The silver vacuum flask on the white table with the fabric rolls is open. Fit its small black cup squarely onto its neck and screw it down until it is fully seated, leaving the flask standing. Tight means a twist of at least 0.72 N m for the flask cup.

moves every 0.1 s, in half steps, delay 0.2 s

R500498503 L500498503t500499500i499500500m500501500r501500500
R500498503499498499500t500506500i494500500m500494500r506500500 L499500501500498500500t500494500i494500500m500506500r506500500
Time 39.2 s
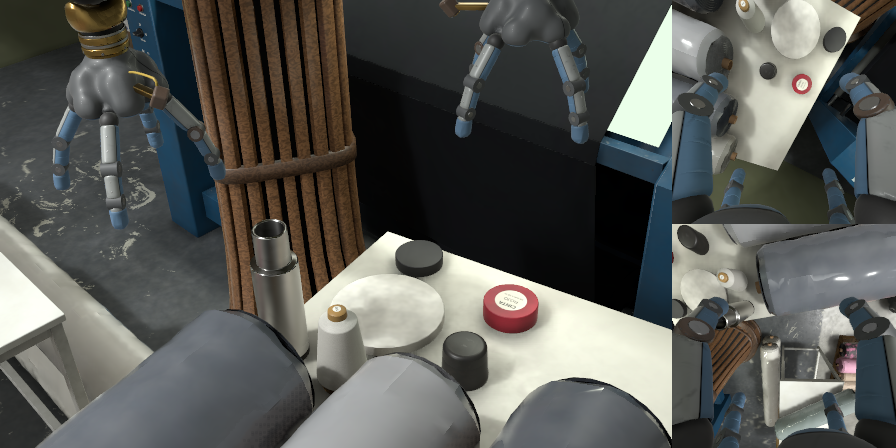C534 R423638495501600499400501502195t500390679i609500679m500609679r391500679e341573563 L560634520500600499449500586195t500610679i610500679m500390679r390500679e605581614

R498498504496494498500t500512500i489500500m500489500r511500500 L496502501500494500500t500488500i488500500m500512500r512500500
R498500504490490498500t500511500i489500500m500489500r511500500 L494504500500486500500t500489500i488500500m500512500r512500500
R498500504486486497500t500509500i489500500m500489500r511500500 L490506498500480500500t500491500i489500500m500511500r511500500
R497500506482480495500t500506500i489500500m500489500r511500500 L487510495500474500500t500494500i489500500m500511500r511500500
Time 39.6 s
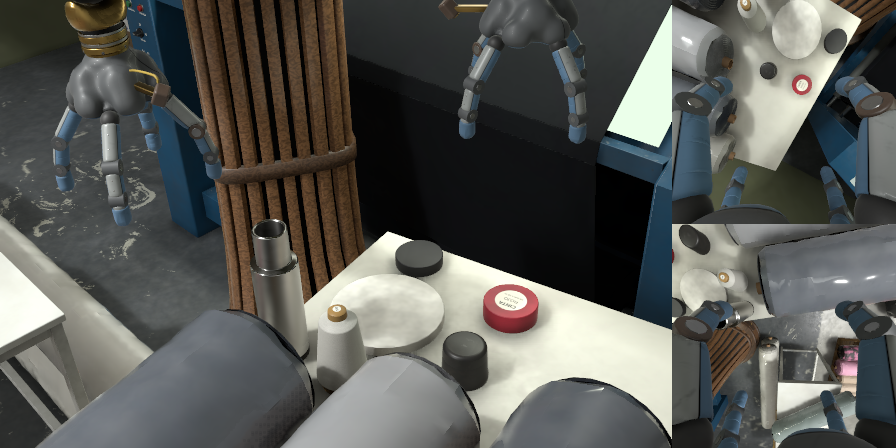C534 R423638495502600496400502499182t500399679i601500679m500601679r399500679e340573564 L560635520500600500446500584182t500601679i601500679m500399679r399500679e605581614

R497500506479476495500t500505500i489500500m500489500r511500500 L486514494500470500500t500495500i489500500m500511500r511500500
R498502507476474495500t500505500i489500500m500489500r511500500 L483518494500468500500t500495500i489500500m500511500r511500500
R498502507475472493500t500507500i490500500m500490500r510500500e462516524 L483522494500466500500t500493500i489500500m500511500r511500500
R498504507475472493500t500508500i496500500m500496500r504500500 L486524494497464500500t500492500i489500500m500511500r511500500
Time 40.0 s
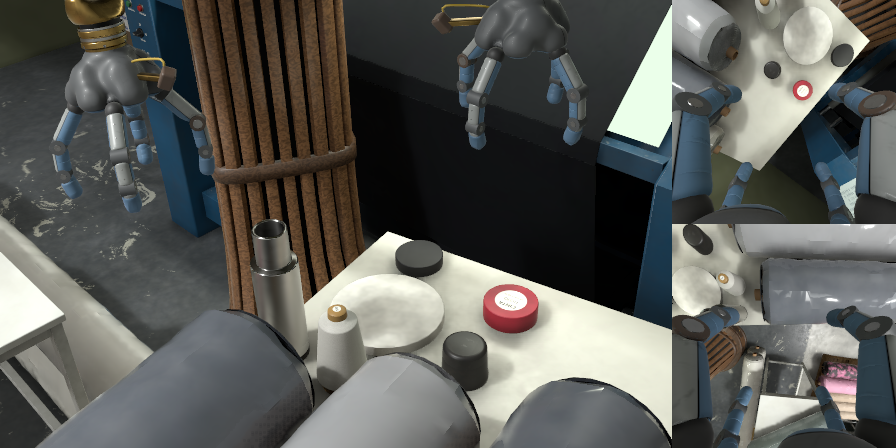C534 R423639495507598483402504483161t500407679i588500679m500588679r412500679e334575568 L557638519500600500430500571160t500592679i588500679m500412679r412500679e604581612

R498506510475472493500t500508500i496500500m500496500r504500500 L486526494497464500500t500491500i488500500m500512500r512500500
R500508511475472493500t500497500i498500500m500498500 L483528494500466500500t500491500i488500500m500512500r512500500
R498510510475472493500t500505500i484500499m500484499r516500499 L483530494500466500500t500491500i488500500m500512500r512500500
R498514510475474493500t500501500i499500500m500499500r501500500 L485532492499466501500t500491500i490500500m500510500r510500500
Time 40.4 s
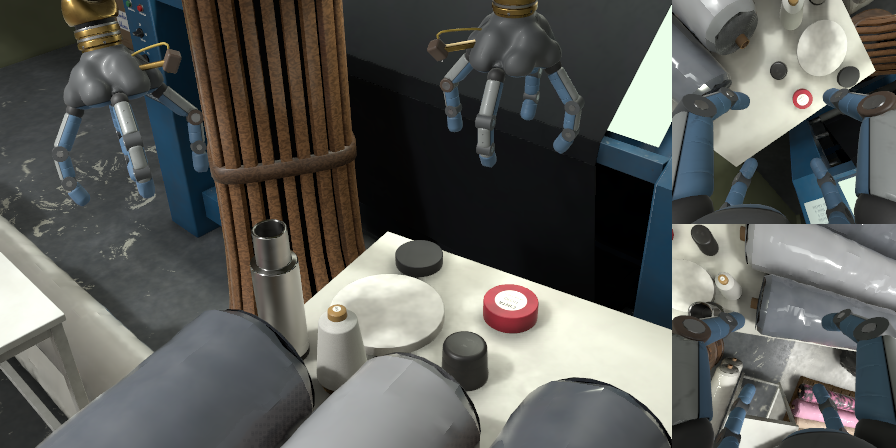C534 R423640496517593466408502461145t500416679i581500679m500581679r419500679e324579574 L554644516500600500413500549137t500583679i574500679m500426679r426500679e603582610

R499516514475474493500t500505500i498500500m500498500r502500500e461544531 L488536492499466501500t500491500i495500500m500505500r505500500
R501518516475474493500t500503500i507500500m500507500r493500500 L486536494500466500500t500491500i496500500m500504500r504500500
R499520517475474493500 L486536494500466500500t500494500i499500500m500501500r501500500
R498524518475474493500 L486540494499466501500t500493499i486500498m500514498r514500498
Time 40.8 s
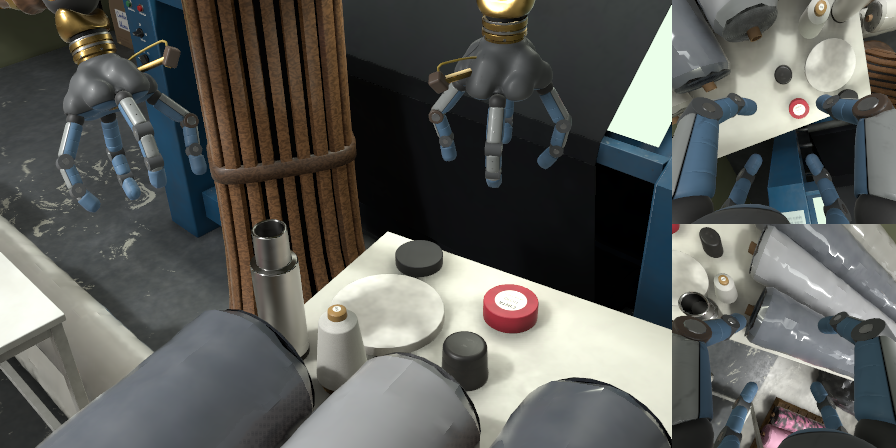C534 R424643497529584454418497443138t500418679i576500679m500576679r424500679e314588582 L551651514500600500403500524116t500571679i564500679m500436679r436500679e601585607

R499526520473474492500 L486542494499466501500t500498500i499500500m500501500r501500500
R501530521473474492500e467574544 L486544494500466500500t500496499i496500499m500504499r504500499e492514488
R502536523472476493500e471574546 L488544492500466500500t500498501i506500501m500494501r494500501e487522480
R503542527472476493500 L489544494500466500500t500497500e489530483
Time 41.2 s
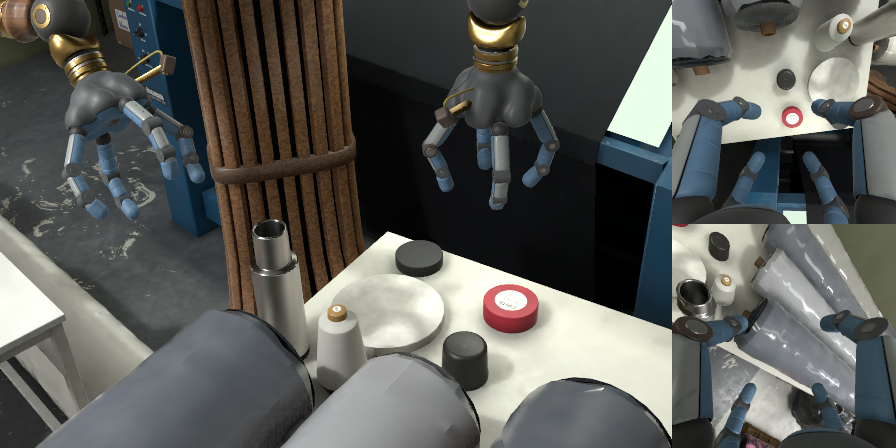C534 R424648501543572445431487429139t500420679i579500679m500579679r421500679e305602591 L547661512500600500400500497103t500565679i557500678m500442678r442500678e599588604

R506546530472476493500 L487548495500466500500t500499500
R506550533472478493500 L489550497499466499500
R506556536472480493500e488590560 L490550495497466500500
R509562539472480493500e494584561 L490550495499466501500
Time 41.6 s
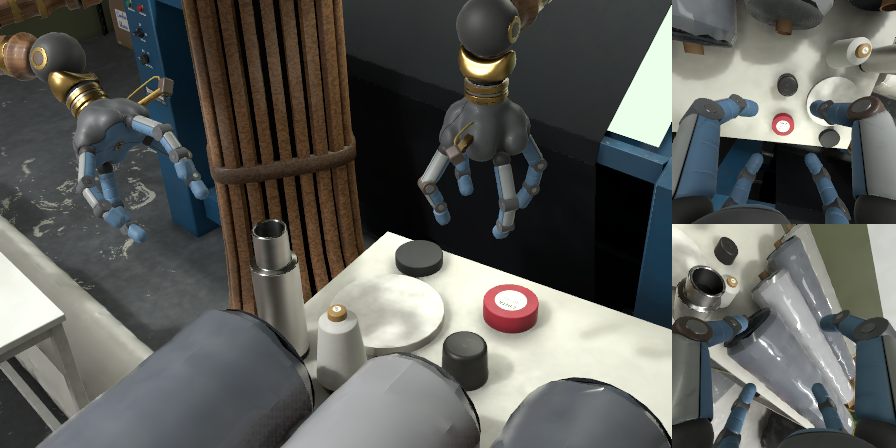C534 R425658506557557440444474422139t500420679i579500679m500579679r421500679e299619604 L544672510500600501404500470104t500562679i562500679m500438679r438500679e597593601

R511568541472482493500e499584561 L492554497500466500500
R514576544473484495500e505584561 L492556497500468500500
R517580547475486496500e511580558 L492556497499468501500
R519584550475486496500 L493556496497466500500
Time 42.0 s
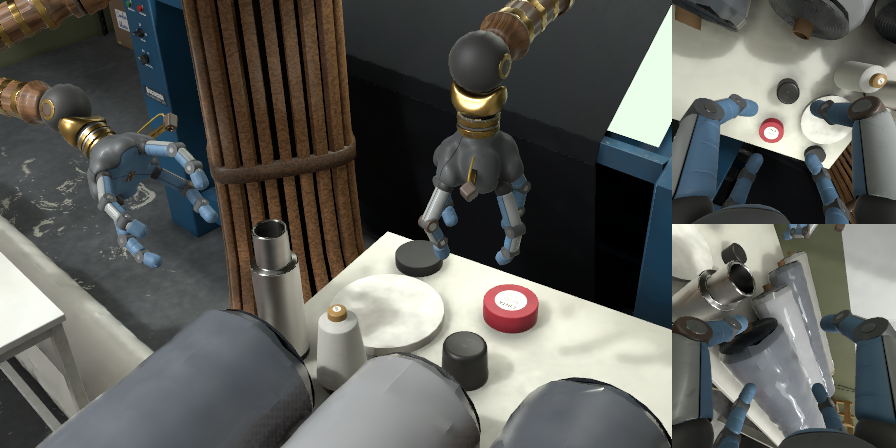C534 R427672514568541439454459422139t500420679i579500679m500579679r421500679e297639619 L542684509500600500416500446105t500562679i562500679m500438679r438500679e596598598

R522586550477488496500 L494558497499466499500
R525588548479490498500 L492558497500466500500
R527588546479490498500 L493560498500468500500
R531586545482488498500 L496560498499468501500
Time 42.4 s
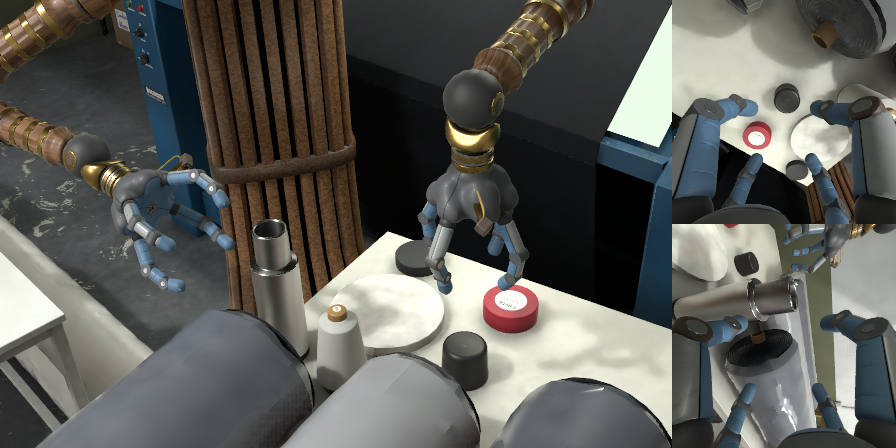C534 R432690524574526439460445427139t500420679i579500679m500579679r421500679e300657633 L540697507500600500433500426105t500562679i562500679m500438679r438500679e593605596

R531582542483490499500 L497556500499470501500
R530574538486490502500 L497550500499472499500
R529562531489490502500 L497542500499476499500
R522544523491492503500 L499534501499484501500
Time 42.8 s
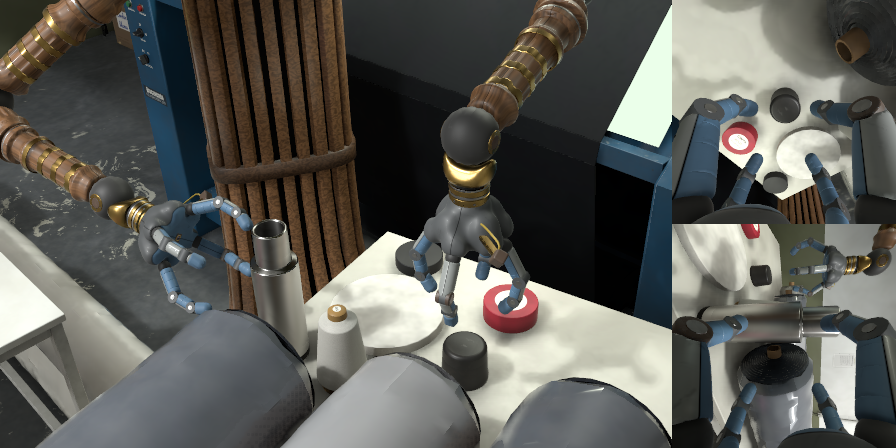C534 R439709534579516441464435433139t500420679i579500679m500579679r421500679e306670641 L539710506500600500452500412105t500562679i562500679m500438679r438500679e591612594

R515528516496496501500 L500522503499490501500
R508514509497498500500 L501508501500494500500
R504504504
hold
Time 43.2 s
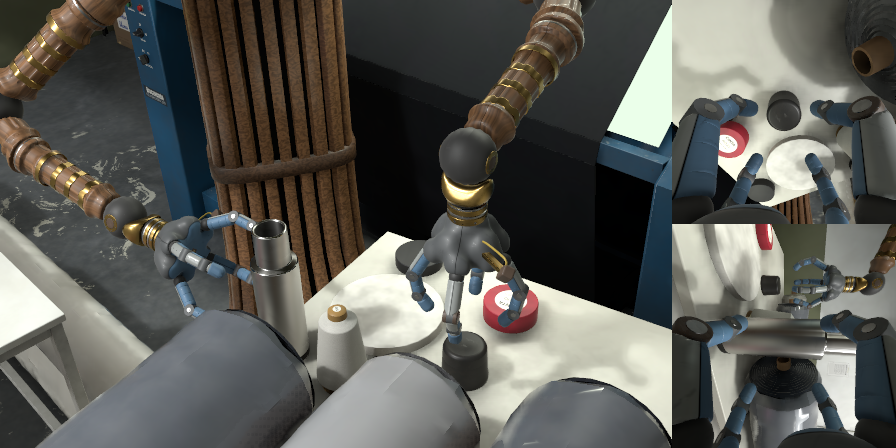C534 R443718538582513444468430436139t500420679i579500679m500579679r421500679e310675641 L538717506500600500463500407105t500562679i562500679m500438679r438500679e590617593

hold
hold
hold
L501498504
R501496504
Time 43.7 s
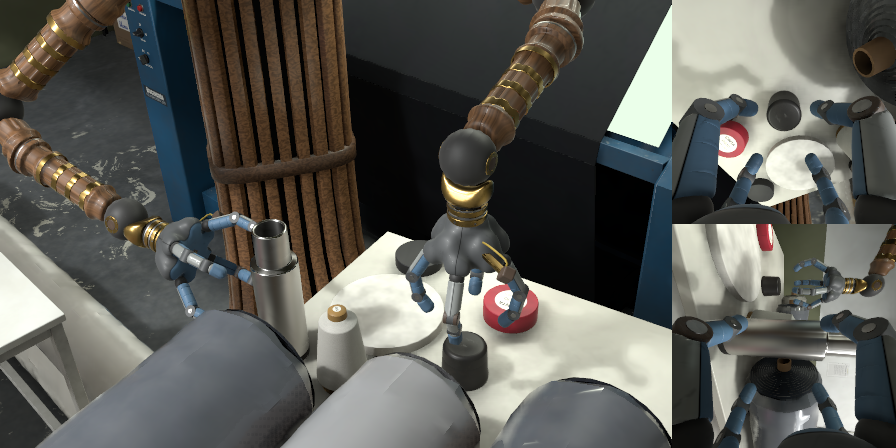C534 R443718538582513444468430436139t500420679i579500679m500579679r421500679e310675641 L538717506500600500464500407105t500562679i562500679m500438679r438500679e590617593

L501498504
hold
hold
R501498501
R506496497 L501508501
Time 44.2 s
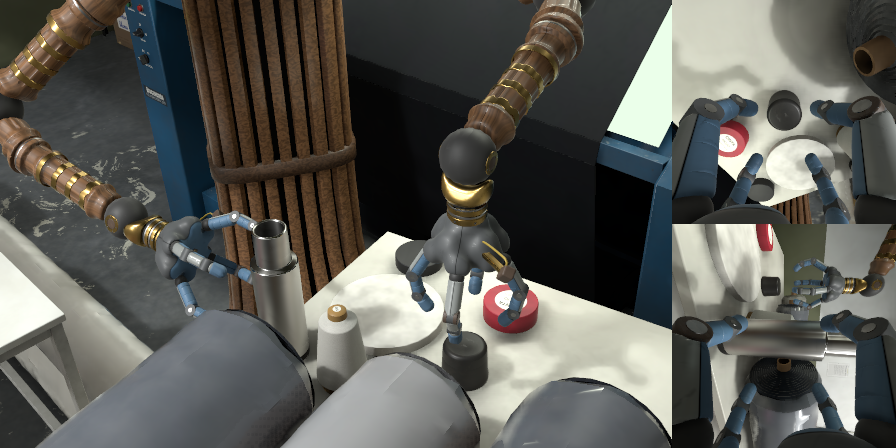C534 R443718538582513444468430436139t500420679i579500679m500579679r421500679e310675641 L538717506500600500463500407105t500562679i562500679m500438679r438500679e590617593

R514494492 L501522501
R525496485 L501536501
R532498481500500503500 L503546500
R538502479 L503550500497500500500
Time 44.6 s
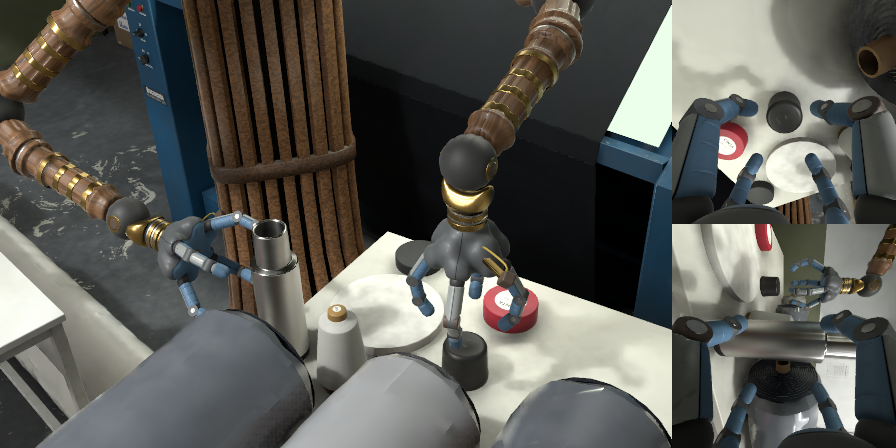C534 R445717536582514444468430436139t500420679i579500679m500579679r421500679e311676640 L538720506500600500464500407105t500562679i562500679m500438679r438500679e589618592

R539504477 L501550501t500498500i497500500m500503500r503500500
R539504477 L500546503t500495500i495500500m500505500r505500500
R536506477 L500542503i495500500m500505500r505500500
R536504477 L500536503t500499500i499500499m500501499r501500499
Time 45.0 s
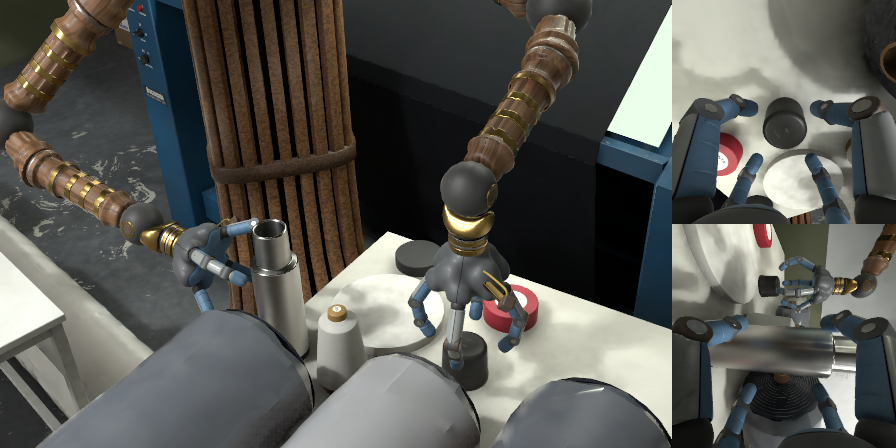C534 R454718531582514445469430436139t500420679i579500679m500579679r421500679e316681634 L539731506500600500464500407103t500562679i561500679m500439679r439500679e588624592

R538504479t500503500i497500500m500497500r503500500 L500528503t500494499i490500498m500510498r510500498
R538504479t500505500i495500500m500495500r505500500 L500518503t500498500i497500500m500503500r503500500
R538504479 L501510501t500493500i493500500m500507500r507500500
R535504479t500503500i495500500m500495500r505500500 L503504503t500490501i491500501m500509501r509500501
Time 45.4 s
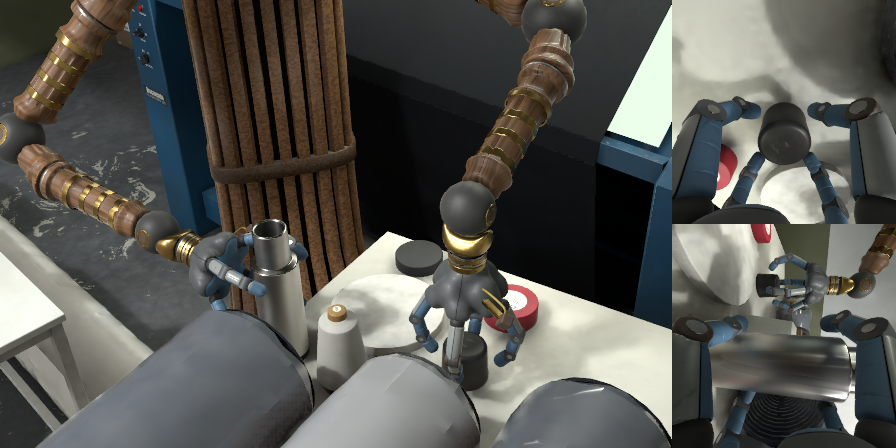C534 R462720525582514445469430436137t500422679i578500679m500578679r422500679e323686628 L539739506500600500463500407091t500556678i554500678m500446678r446500678e586629591

R532504481t500504500i495500500m500495500r505500500 Lt500489500i489500500m500511500r511500500
R526504484t500504500i495500500m500495500r505500500 L500498503t500488500i488500500m500512500r507500500
R520502489t500504500i495500500m500495500r505500500 Lt500497499i495500499m500502499r502500499
R513500493t500504500i495500500m500495500r505500500 Lt500487495i482500493m499519493r519500493
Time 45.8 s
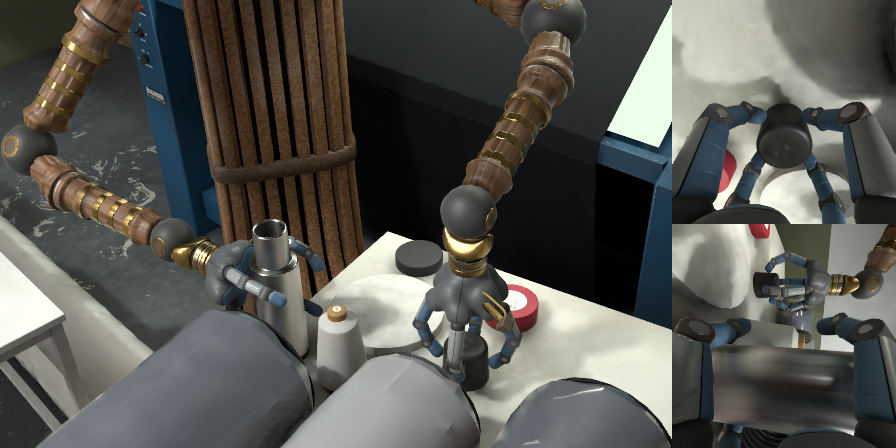C534 R469721520582515445469430436126t500427679i572500679m500572679r428500679e329691622 L539740506500600499464499407074t500547679i546500679m500453679r452500679e585630592

R509500497t500505500i495500500m500495500r505500500 Lt500477489i467500484m500535483r536500484
R506498500t500505500i495500500m500495500r505500500 Lt500469485i458500477m500544477r545500477
Rt500505500i495500500m500495500r505500500 Lt500471486i459501478
Rt500505500i495500500m500495500r505500500 Lr543499478
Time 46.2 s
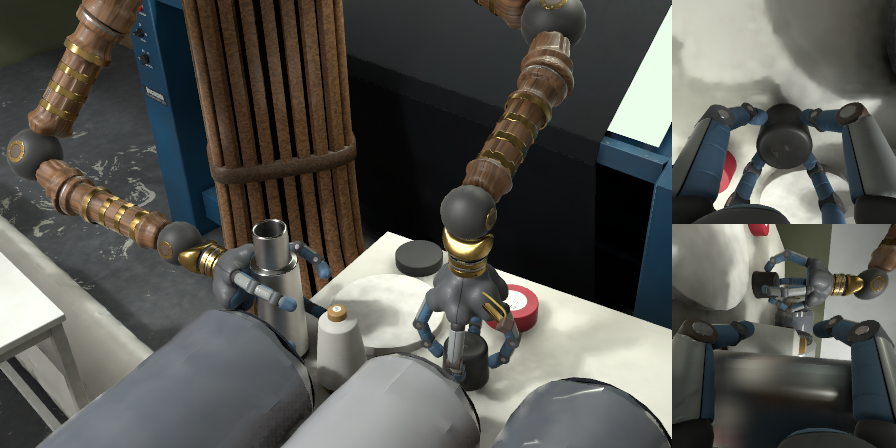C534 R472722518582514444469430436115t500432679i567500679m500567679r433500679e332692620 L539740506500600499464499407071t500545678i544499678m500454679r453500679e585630591

Rt500506500i495500500m500495500r505500500
Rt500506500i495500500m500495500r505500500
Rt500506500i495500500m500495500r505500500 L500496503
Rt500506500i495500500m500495500r505500500 L500490503500498500500
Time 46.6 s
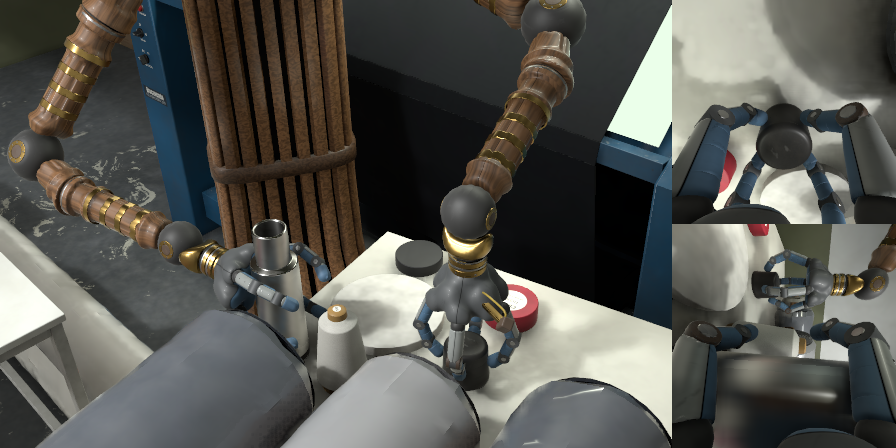C534 R472721518582514444469430436103t500439679i562500679m500561679r439500679e333693620 L539740506500600499464499407070t500544678i544499678m500454678r454500678e585630592

Rt500506500i495500500m500495500r505500500 L500480506500494500500
Rt500506500i495500500m500495500r505500500 L500462508500488500500
Rt500506500i495500500m500495500r505500500 L500444511500484500500
Rt500506500i495500500m500495500r505500500 L494426514500478500500
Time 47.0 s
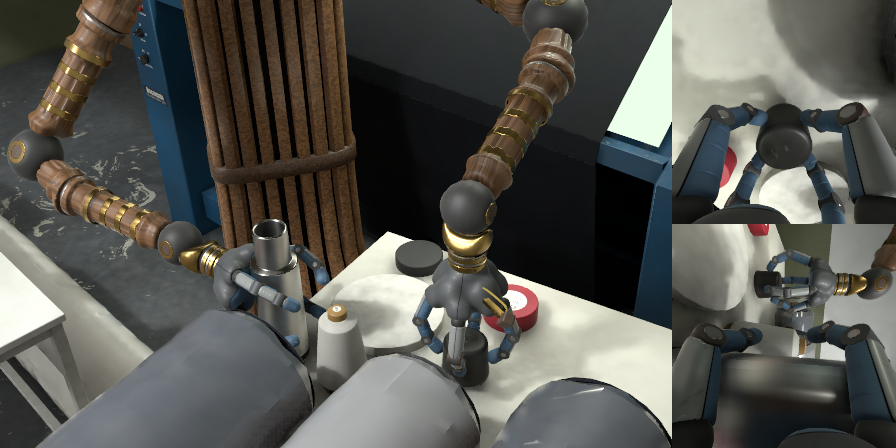C534 R472721518582514444469430436090t500446679i556500679m500556679r444500679e333693620 L539737506500600499467499406070t500544678i544499678m500454678r454500678e586629592

Rt500506500i495500500m500495500r505500500 L490416515501472499500
Rt500506500i495500500m500495500r505500500 L485410519501470499500e508458500
Rt500506500i495500500m500495500r505500500 L478408520503468500500e507460502
Rt500501500i495500500m500495500r505500500 L472410520503468500500
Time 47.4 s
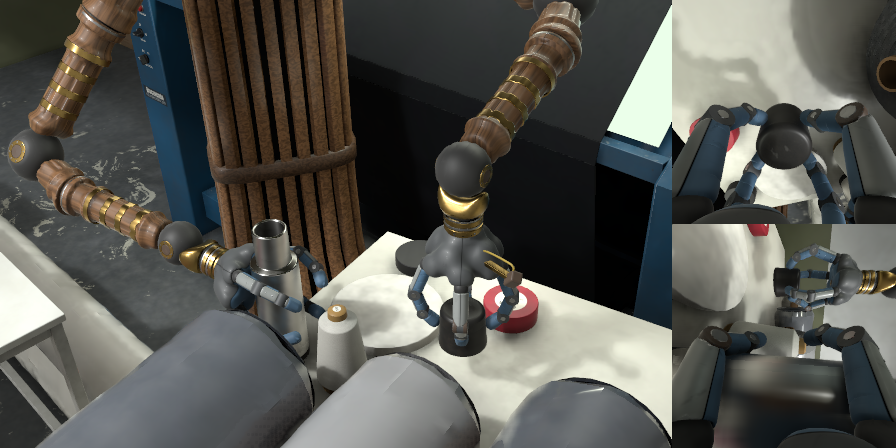C534 R472721518582514444469430436077t500454679i550500679m500550679r450500679e333693620 L537721509501600499485499401070t500544678i544499678m500454678r454500678e590620593

Ri495500500m500501500r505500500 L468412519501466499500
Ri495500500m500501500r505500500 L461418520501466499500
Ri495500500r505500500 L455422520501466499500
Ri495500500r505500500 L450426519503464497500t500472487i459502479m498543478r543498478
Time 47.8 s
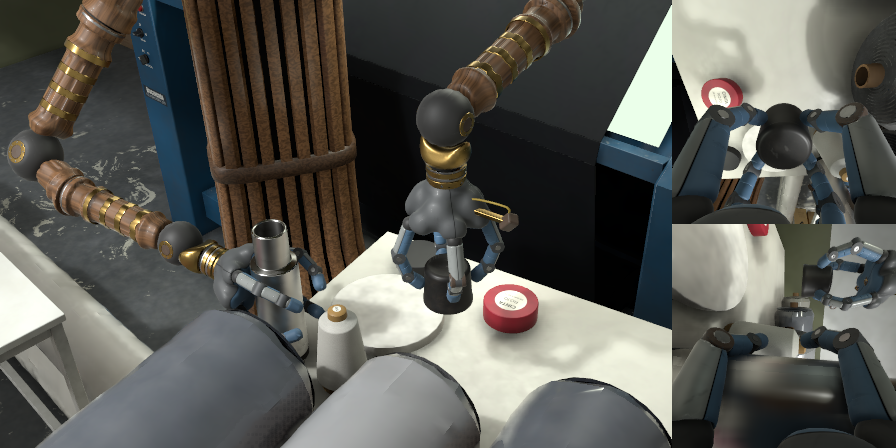C534 R472721518582514444469430436072t500456679i544500679m500547679r456500679e333693620 L531702513502600500511500401070t500544678i544499678m500454678r454500678e592609594

Ri495500500r505500500 L446430518503464497500
Rt500504499i497500499m500496499r504500499 L440436518503466497500
Rt500516494i482500492m500479493r519500492 L439440516503466497500
Rt500526488i468500483m500464484r533500482 L434446515502464496500
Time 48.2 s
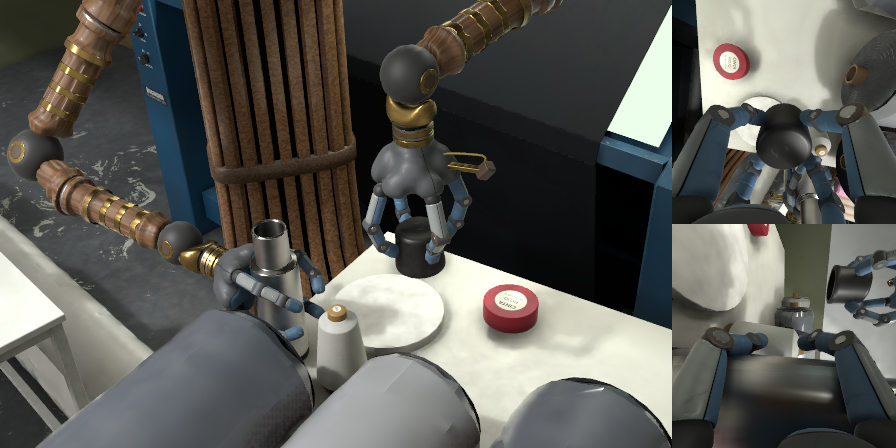C534 R472721518582514444469430436073t500455679i539500679m500548679r460500679e333693620 L520686517503600502537500407070t500544678i544499678m500454678r454500678e589599592

Rt500529486i463500479m500461480r538499478 L430450516502464496500
Rt500524488i476501487m501476488r529496484 L426454514503466494500
Ri486503495m503488496r521492490 L425462510503466494500
Ri491505499m504494501r519490492 L423468509500464494500
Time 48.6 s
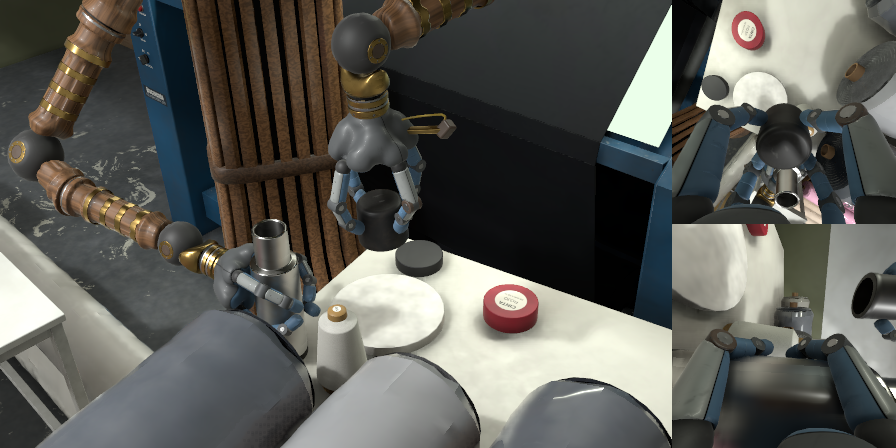C534 R472721518582514444468430436035t500467674i518496667m497522667r477505669e333693620 L505674520506600504561499421070t500544678i544499678m500454678r454500678e580591586

Ri490506498r519489492 L422472507500464494500
Ri488506495m505491498r520488491 L421478506502466493500
Ri486507493m505488495 L421482503502466493500
R501502501m506488495r520487490 L416488501500466492500e418504467
